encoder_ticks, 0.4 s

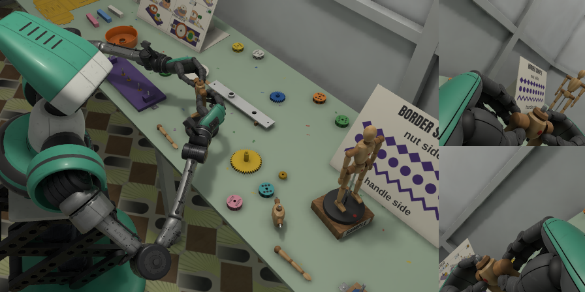R joints 54 41 -42 119 59 -15 77, 546 43 185, -3 100 -2, 97 4 23, 12, tips 14 31 125, 21 61 125, 4 55 125, -13 52 121, -27 54 109. L joints 46 78 -32 128 154 -2 -6, 541 116 188, 16 -97 -18, -94 -10 -32, 12, tips 14 -32 124, 20 -62 125, 5 -56 125, -12 -54 121, -28 -56 109. Torso joints 105. Base. Camera 255 -995 1126, 21 64 -74, 95 -31 0
2667,2510,1571,3407,2722,1878,2924,12,14,31,125,21,61,125,4,55,125,-13,52,121,-27,54,109,2569,2938,1684,3508,3799,2027,1978,12,14,-32,124,20,-62,125,5,-56,125,-12,-54,121,-28,-56,109,105,0,0,2048

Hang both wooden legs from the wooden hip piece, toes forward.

2667,2510,1571,3407,2722,1878,2924,18,14,28,125,21,63,126,4,59,125,-13,55,121,-27,57,109,2569,2938,1684,3508,3799,2027,1979,18,15,-29,124,20,-65,125,5,-59,125,-12,-57,121,-28,-59,109,105,0,0,2048
